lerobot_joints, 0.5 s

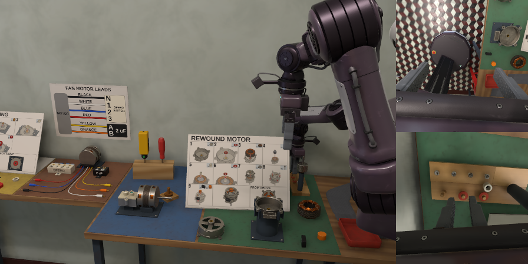R joints 77 41 -125 16 -63 38 40, 522 -601 865, 0 1 -100, -62 79 0, 23. L joints 163 16 -117 114 -55 62 -145, 342 21 1263, 0 0 -100, 41 -91 0, 110. Torso joints 789. Base. Camera 20 895 1606, 54 -77 -35, -82 -57 0
{"right_j1.pos": 76.9, "right_j2.pos": 40.9, "right_j3.pos": -125.3, "right_j4.pos": 16.0, "right_j5.pos": -63.1, "right_j6.pos": 37.8, "right_j7.pos": 39.7, "right_grip.pos": 21, "left_j1.pos": 163.0, "left_j2.pos": 16.5, "left_j3.pos": -116.6, "left_j4.pos": 113.9, "left_j5.pos": -55.1, "left_j6.pos": 61.9, "left_j7.pos": -145.3, "left_grip.pos": 100, "t1.pos": 788.9, "forward.pos": 0.0, "left.pos": 0.0, "turn_left.pos": 0.0}

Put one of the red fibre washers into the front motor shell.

{"right_j1.pos": 75.7, "right_j2.pos": 39.6, "right_j3.pos": -129.4, "right_j4.pos": 14.8, "right_j5.pos": -60.1, "right_j6.pos": 41.9, "right_j7.pos": 43.3, "right_grip.pos": 21, "left_j1.pos": 162.9, "left_j2.pos": 16.5, "left_j3.pos": -116.6, "left_j4.pos": 113.9, "left_j5.pos": -55.1, "left_j6.pos": 61.8, "left_j7.pos": -145.3, "left_grip.pos": 100, "t1.pos": 789.8, "forward.pos": 0.1, "left.pos": 0.1, "turn_left.pos": 0.0}
